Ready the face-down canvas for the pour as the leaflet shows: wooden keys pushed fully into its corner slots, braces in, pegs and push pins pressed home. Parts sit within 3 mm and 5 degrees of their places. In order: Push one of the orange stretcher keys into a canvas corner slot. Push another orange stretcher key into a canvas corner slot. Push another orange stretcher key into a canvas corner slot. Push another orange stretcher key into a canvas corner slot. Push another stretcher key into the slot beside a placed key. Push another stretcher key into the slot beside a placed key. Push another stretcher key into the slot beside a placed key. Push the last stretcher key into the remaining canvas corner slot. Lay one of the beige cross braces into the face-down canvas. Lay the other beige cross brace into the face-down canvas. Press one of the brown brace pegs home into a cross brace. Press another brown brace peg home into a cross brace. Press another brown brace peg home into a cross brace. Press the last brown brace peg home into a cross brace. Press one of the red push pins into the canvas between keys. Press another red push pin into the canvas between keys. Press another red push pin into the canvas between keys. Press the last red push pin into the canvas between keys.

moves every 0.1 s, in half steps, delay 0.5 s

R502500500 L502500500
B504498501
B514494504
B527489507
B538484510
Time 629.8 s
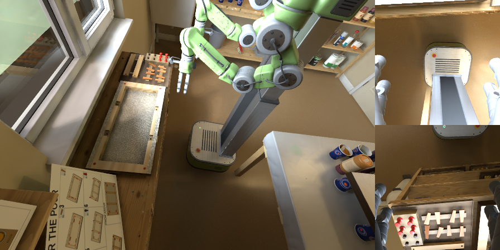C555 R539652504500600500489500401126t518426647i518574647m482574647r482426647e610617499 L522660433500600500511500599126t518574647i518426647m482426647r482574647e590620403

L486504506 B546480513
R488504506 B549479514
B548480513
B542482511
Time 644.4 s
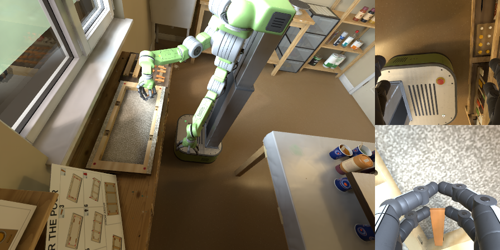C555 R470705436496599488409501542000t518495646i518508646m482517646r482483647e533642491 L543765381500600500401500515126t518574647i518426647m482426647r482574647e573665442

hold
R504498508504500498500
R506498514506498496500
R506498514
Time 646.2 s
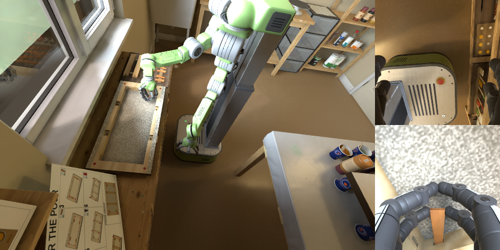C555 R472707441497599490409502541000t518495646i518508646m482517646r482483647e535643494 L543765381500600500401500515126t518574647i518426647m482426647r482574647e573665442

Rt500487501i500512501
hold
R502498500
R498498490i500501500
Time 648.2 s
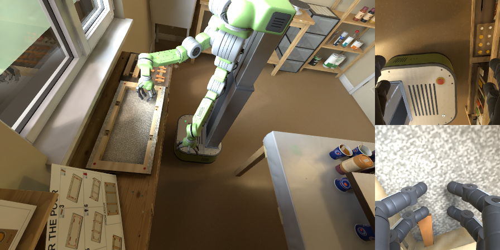C555 R468708442497599490409501541024t518480646i518520646m482520646r482480646e533642493 L544765381500600500401500515126t518574647i518426647m482426647r482574647e573665442

R506498508
hold
R502500504
hold
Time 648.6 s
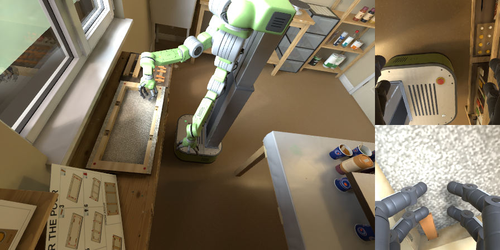C555 R471707444497599490409502541024t518480646i518520646m482520646r482480646e535643495 L544765381500600500401500515126t518574647i518426647m482426647r482574647e573665442

hold
R502480498
R500460498500502500500t500499500i500501500m500501500r500499500
R500448510500510502500
R503446528498522502500
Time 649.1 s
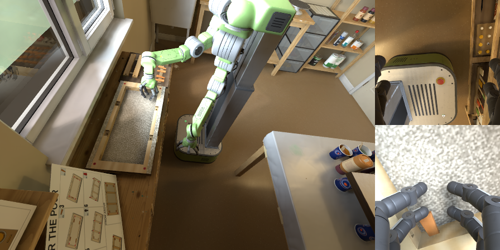C555 R472707445497599490409502541024t518480646i518520646m482520646r482479647e536643496 L543765381500600500401500515126t518574647i518426647m482426647r482574647e573665442

R505458548496536502500i500501500
R508474566496548502500
R508484576498554502500
R508488576498556504500
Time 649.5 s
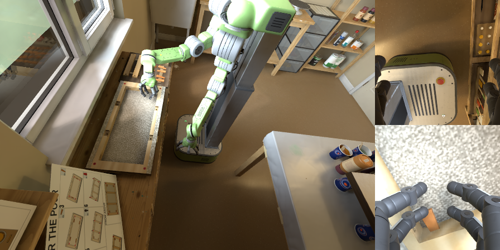C555 R471701445497599490410501543025t518479646i518520646m482521646r482479647e536641496 L543765381500600500401500515126t518574647i518426647m482426647r482574647e573665442

R508492574498558504500e539522533
R508496576498558504500e537524531 Le500498500
R508502576500558504500
R506504576500558506500
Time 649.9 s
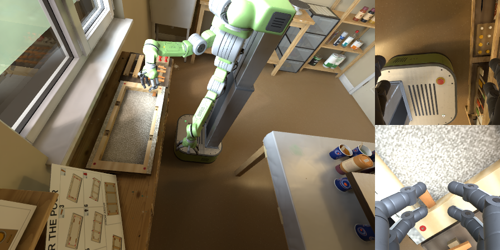C555 R472694456492599489426501567026t518479646i518521647m482521646r482478647e544642504 L544765381500600500401500515126t518574647i518426647m482426647r482574647e573665442

R506510576500556506500
R506512572502556506500
R506516568502554506500
R506516564502548504500
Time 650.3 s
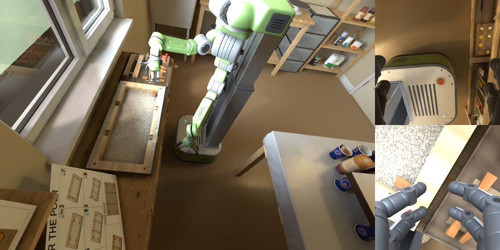C555 R474692474483598493466501594027t518479646i518522647m482521646r482478647e552646511 L543765381500600500401500515126t518574647i518426647m482426647r482574647e573665442

R505512546502534502500
R503508524502518502500
R502504508502508502500
R502500502
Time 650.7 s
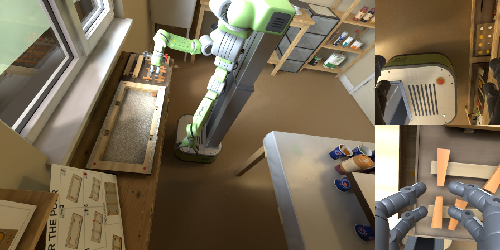C555 R474694489478597500503501600027t518479646i518522647m482521646r482478647e560649515 L544765381500600500401500515126t518574647i518426647m482426647r482574647e573665442

hold
hold
hold
hold
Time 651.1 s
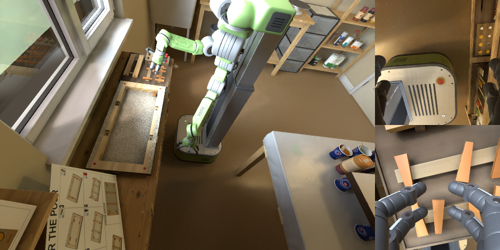C555 R475697497476597506526500597027t518479646i518522647m482521646r482478647e562651516 L544765381500600500401500515126t518574647i518426647m482426647r482574647e573665442

hold
R498500500
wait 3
R502506500
R502514498
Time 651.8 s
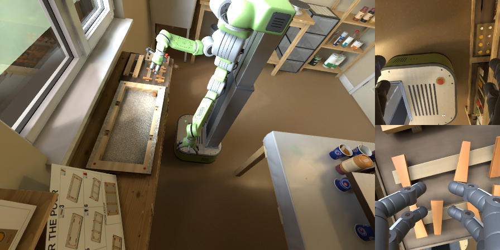C555 R475697497476597506525500597027t518479646i518522647m482521646r482478647e562651516 L544765381500600500401500515126t518574647i518426647m482426647r482574647e573665442

R502528498
R502538500
R500532500
R500518500
hold
